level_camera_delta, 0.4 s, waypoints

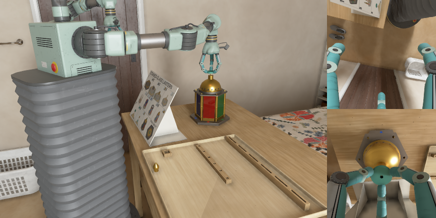R 239 311 1377, 1 100 1, -27 1 -96, 35, tips 0 -26 146, 22 13 146, -22 13 146. L -299 167 1566, 0 100 0, -52 0 -85, 142, tips 0 82 147, 71 -41 147, -71 -41 147. Base. Camera 1371, -1 35 93, 100 4 0

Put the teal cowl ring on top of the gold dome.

R500514500500500500485t500507498i492495497m509496497 L500500500 B500500500
